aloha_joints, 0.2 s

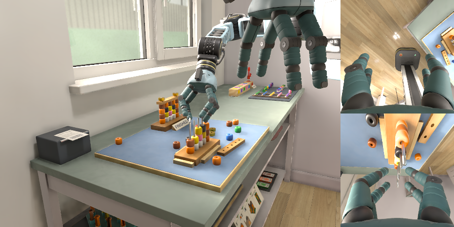R joints 98 72 -111 128 -103 44 101, 452 -164 136, 37 42 -83, -76 65 0, 33, tips 19 -25 131, 19 25 131, -19 24 131, -19 -24 131. L joints 114 48 -97 105 -72 97 -33, 446 185 289, 0 0 -100, 0 -100 0, 112, tips 19 66 131, 19 -66 131, -19 -66 131, -19 66 131. Torso joints 637. Base. Camera 684 526 337, -21 -94 -26, -97 23 -4
[1.996, 0.845, -1.694, 1.835, -1.248, 1.687, -0.579, 1.00, 0.019, 0.066, 0.131, 0.019, -0.066, 0.131, -0.019, -0.066, 0.131, -0.019, 0.066, 0.131, 1.703, 1.250, -1.944, 2.230, -1.802, 0.766, 1.754, 0.30, 0.019, -0.025, 0.131, 0.019, 0.025, 0.131, -0.019, 0.024, 0.131, -0.019, -0.024, 0.131, 0.637, 0.000, 0.000, 0.000]

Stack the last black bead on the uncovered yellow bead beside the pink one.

[1.996, 0.844, -1.694, 1.834, -1.248, 1.687, -0.579, 1.00, 0.019, 0.066, 0.131, 0.019, -0.066, 0.131, -0.019, -0.066, 0.131, -0.019, 0.066, 0.131, 1.743, 1.312, -1.889, 2.154, -1.450, 0.840, 1.267, 0.30, 0.019, -0.025, 0.131, 0.019, 0.025, 0.131, -0.019, 0.025, 0.131, -0.019, -0.025, 0.131, 0.637, 0.000, 0.000, 0.000]
